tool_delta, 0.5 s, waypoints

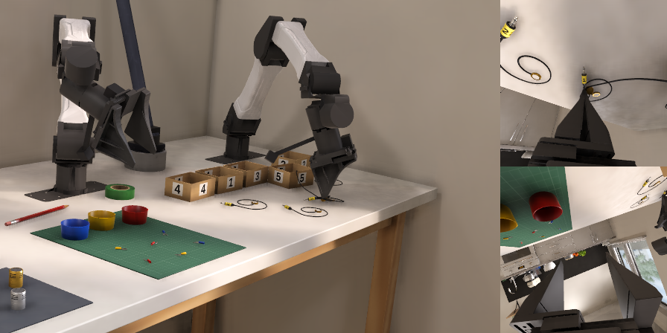R -179 346 1561, 85 43 -29, 40 -18 90, 75. L 205 448 1801, 38 92 -4, 15 -2 99, 0. Camera 471, 2 22 98, 100 -9 0

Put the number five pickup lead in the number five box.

L491499481
